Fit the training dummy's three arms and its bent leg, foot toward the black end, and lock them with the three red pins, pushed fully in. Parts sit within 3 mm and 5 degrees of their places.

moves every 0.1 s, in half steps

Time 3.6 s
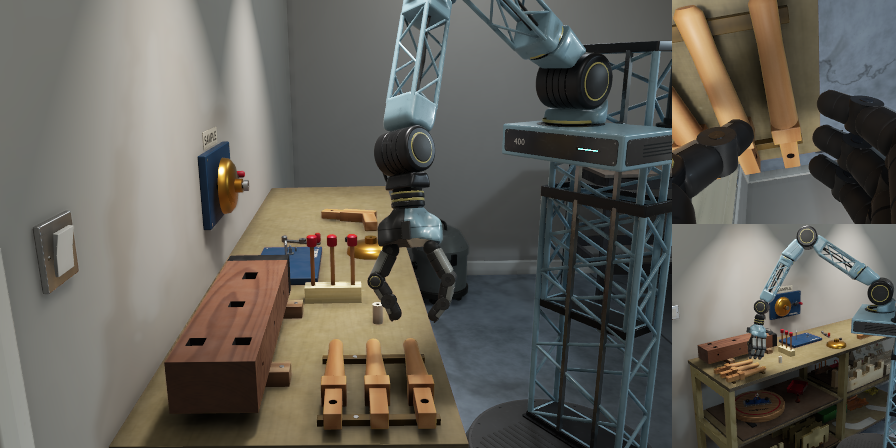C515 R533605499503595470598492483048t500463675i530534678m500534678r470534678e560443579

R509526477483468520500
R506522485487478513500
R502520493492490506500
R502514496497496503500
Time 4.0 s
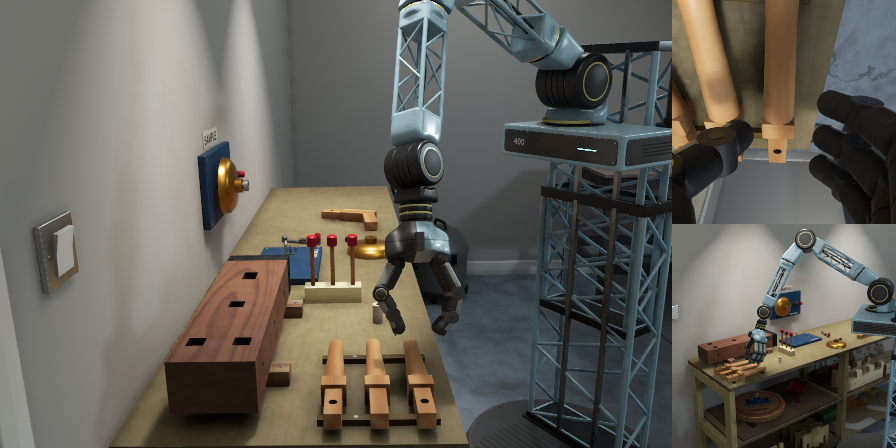C515 R534609495499593463600500498048t500463675i530534678m500534678r470534678e556448581

hold
hold
R500500503
hold
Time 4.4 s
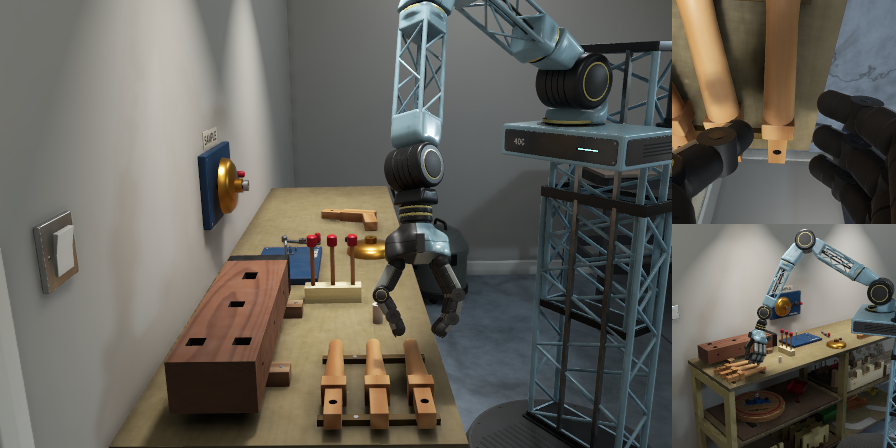C515 R534609495499593463600500498048t500463675i530534678m500534678r470534678e556448581

R500504500
R496514498
R495530497
R492548494
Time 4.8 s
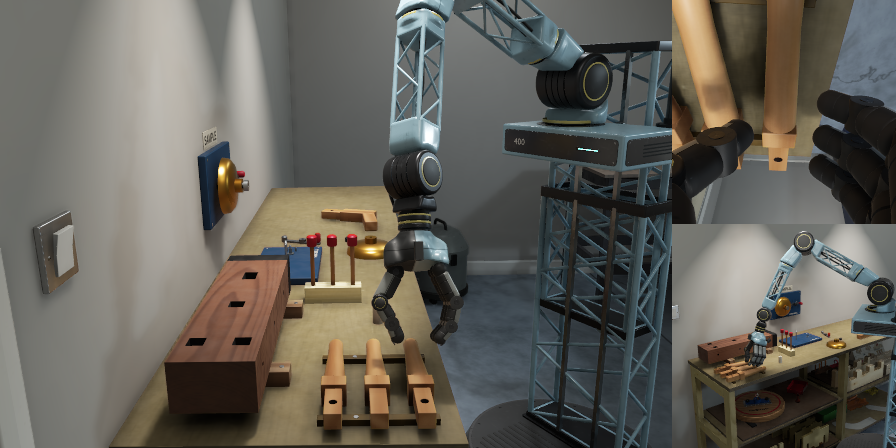C515 R533614495499593463600500498048t500463675i530534678m500534678r470534678e554451580

R492558491
R495560491
R497554490
R501540492
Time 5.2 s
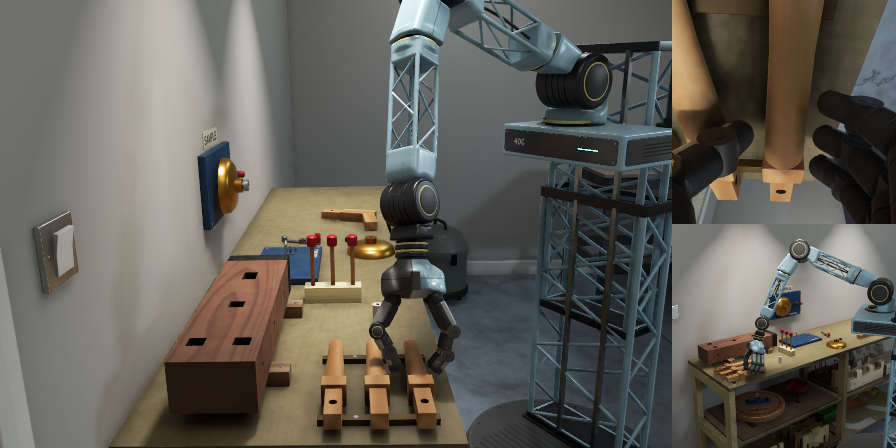C515 R532626493500593463600500498048t500463675i530534678m500534678r470534678e550462575

R500526494
R502512499
hold
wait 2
Rt500501500i500498500m500498500r500498500
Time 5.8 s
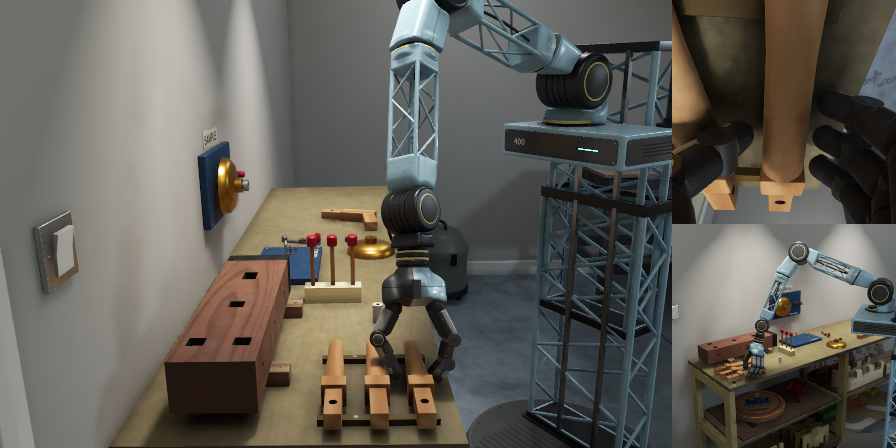C515 R532629492499593463600500498048t500463675i530534678m500534678r470534678e550465574

Rt500505500i500495500m500495500r500495500
Rt500508500i500492500m500492500r500492500
Rt500511500i500490500m500490500r500490500
Rt500508500i500495500m500495500r500495500
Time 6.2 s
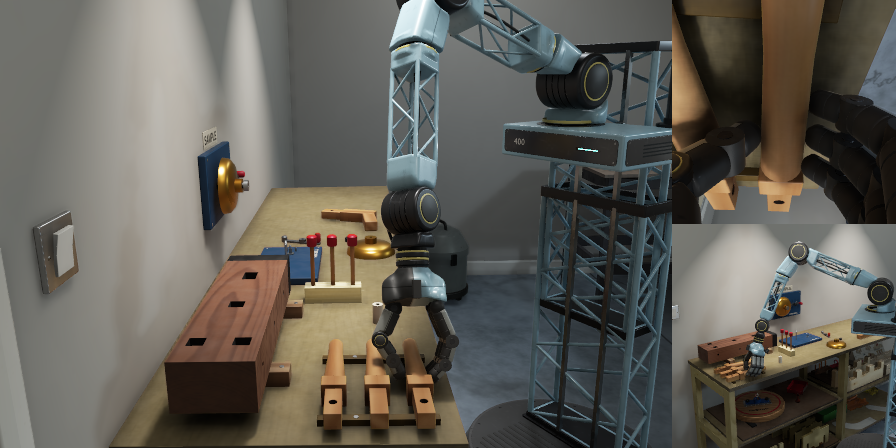C515 R533629492499593463600500498033t500470676i530525678m500527678r470526678e550465574

Rt500505498i500499499m500498499r500498499
Rt500516494i500494498m500492497r500493497
Rt500527488i500488496m500485495r500486495
R500496500t500527488i500488496m500484495r500485495
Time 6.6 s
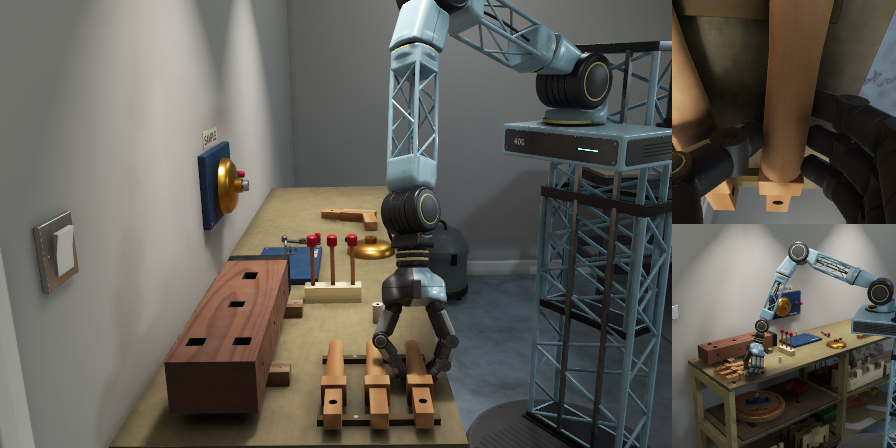C515 R532629492499593463600500498030t500473674i530523677m500527678r470526677e550465574

R500480500501500502500t500528488i500486496m500481494r500482495
R497462500503498503500
R495448497509490508500m500480494
R486438496517482514500r500484495e574438448
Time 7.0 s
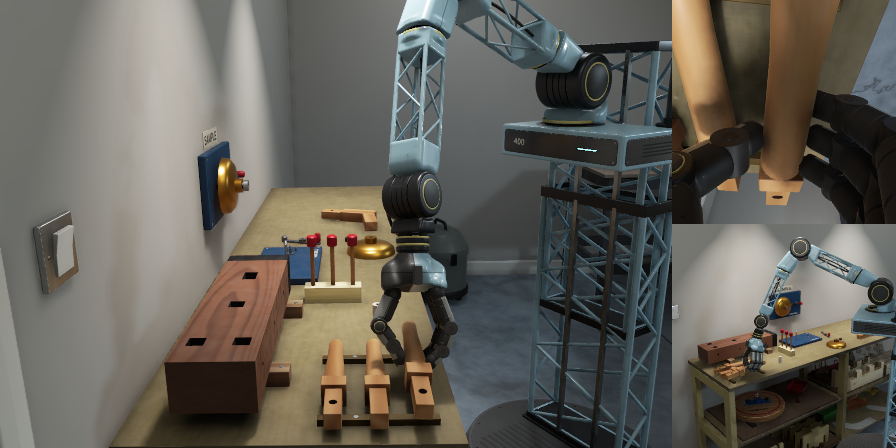C515 R531620492497594467600504503029t500474674i530522677m500527678r470524678e554458572

R471428488524478522500e597436432
R459420482527474527500e601446431
R446420483529472528500
R439422483529472528500
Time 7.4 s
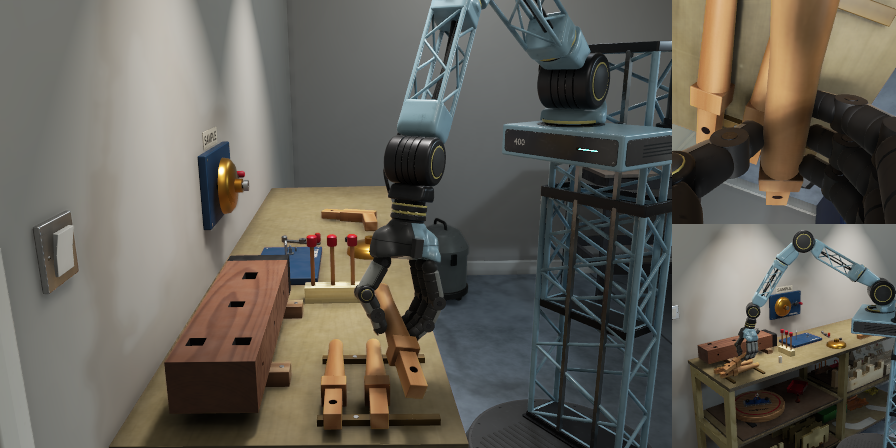C515 R521604489484597484595519525029t500474674i530522677m500527678r470524678e573447560

R435426482529474528500
R432428481529474528500
R426430481530472530500
R424434481529472528500
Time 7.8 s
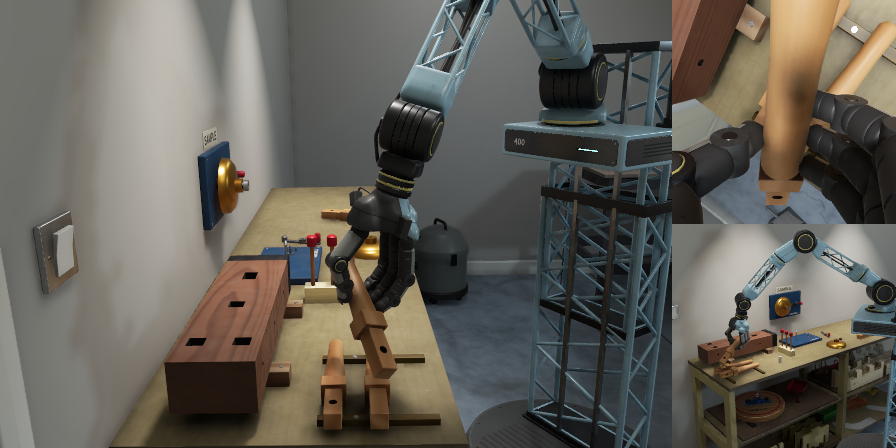C515 R506589486467594499582529549029t500474674i530522677m500527678r470524678e584445551

R422436482529474528500e535518460
R419440484529474528500e530524461
R418444483529474528500
R415448485526474528500
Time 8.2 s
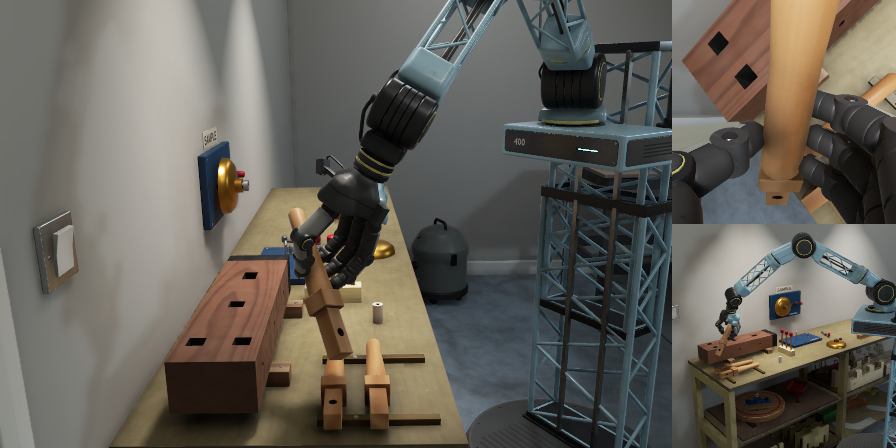C515 R488576483449585510565531570029t500474674i530522677m500527678r470524678e589450545

R412452488526472528500
R412456488527472529500
R410462489529472528500
R410468489530472530500
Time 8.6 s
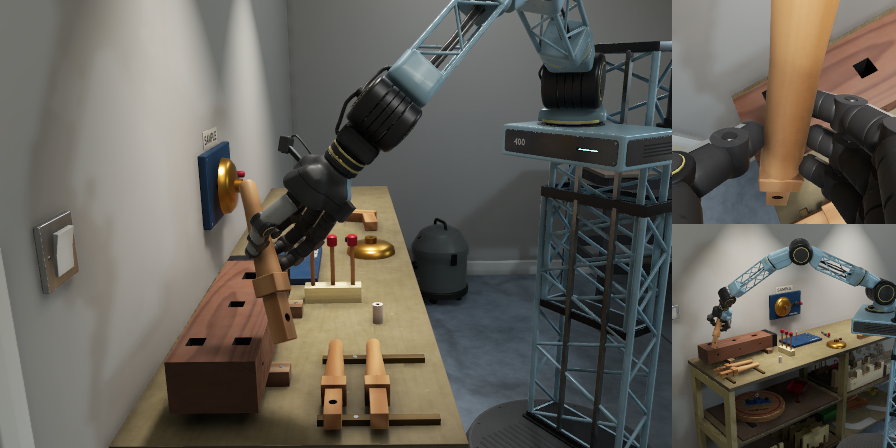C515 R469567480432572514543525587029t500474674i530522677m500527678r470524678e588458540

R410474492529470531500
R413482492529470531500
R417488494529468531500
R426498496529468531500
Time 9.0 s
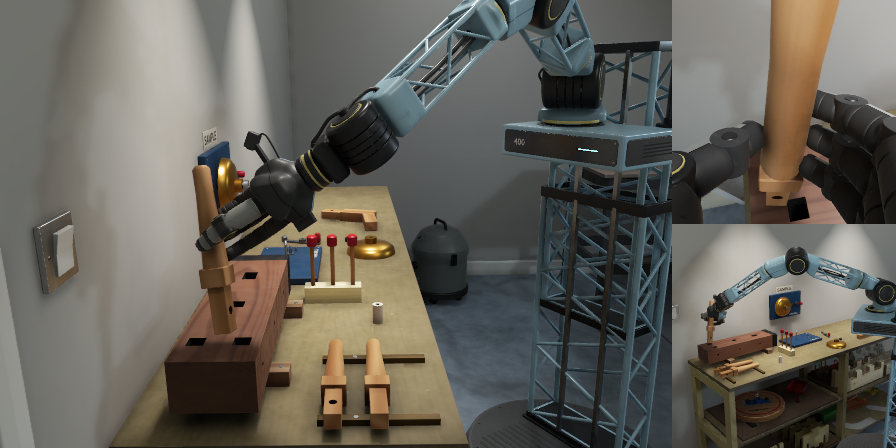C515 R450563479416553510519511598029t500474674i530522677m500527678r470524678e588469535

R446504498527472529500e526564460
R466512497523476525500e532562460
R483516499517484517500e530548470
R494516502509490511500
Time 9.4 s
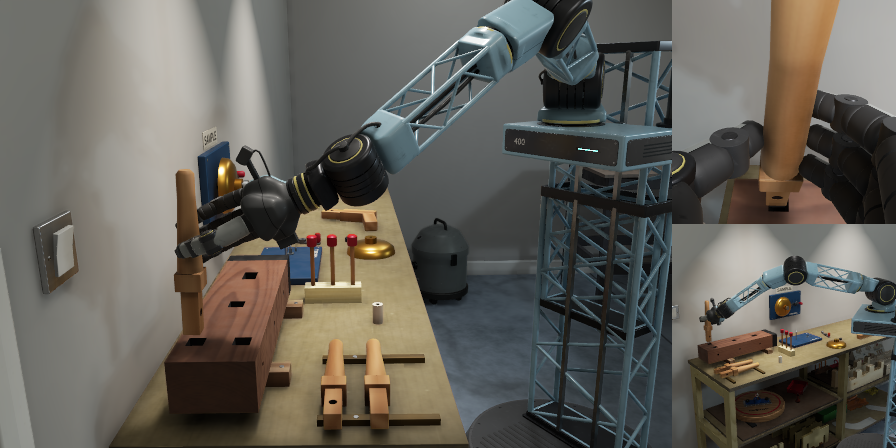C515 R443565478408539504503498600029t500474674i530522677m500527678r470524678e592480528

hold
hold
R498498501
hold
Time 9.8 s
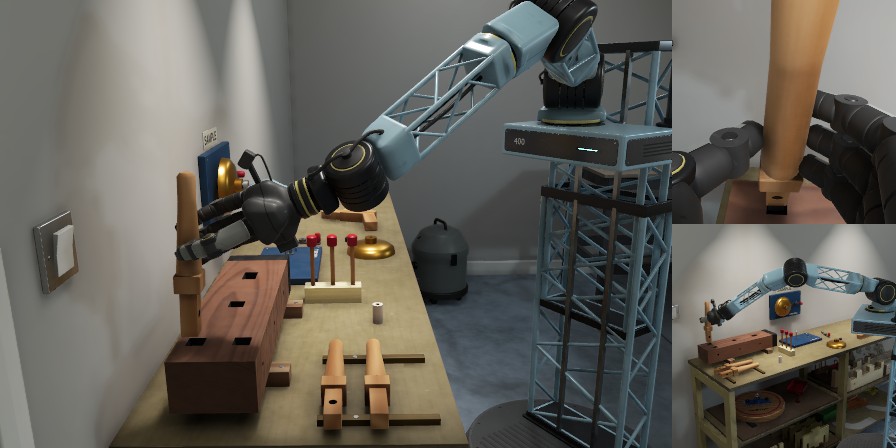C515 R443566478407537503502497600029t500474674i530522677m500527678r470524678e594482527

hold
hold
R501500502500502497500
R498502501500502494500
R497502503500504494500
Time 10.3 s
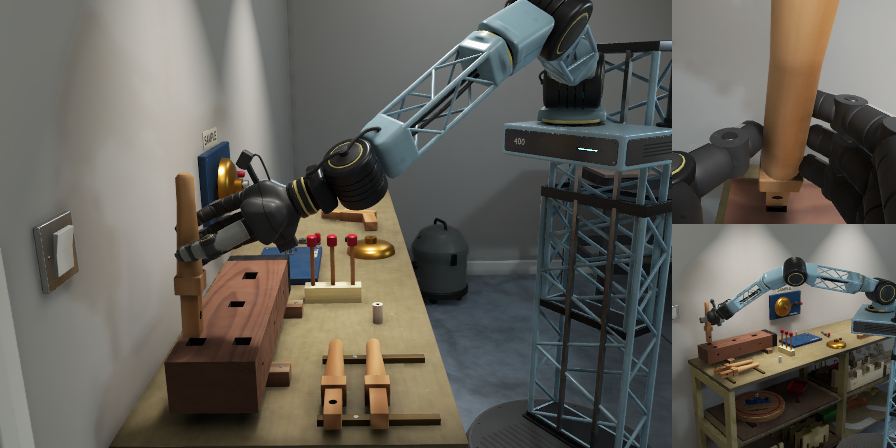C515 R443567479408540504503497600029t500474674i530522677m500527678r470524678e592482528

R497504503500504494500
R498506501
R498510501500500497500
R500516503
